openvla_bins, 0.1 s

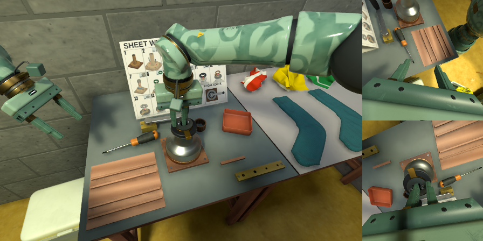R -7 2 495, 0 70 72, -98 14 -13, 18. L -308 13 467, 56 68 48, -27 69 -67, 63. Base. Head 6 46. Camera 1295, 0 -70 -72

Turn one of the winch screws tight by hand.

128 128 128 128 127 127 41 128 128 128 128 128 128 146 128 128 128 128 128
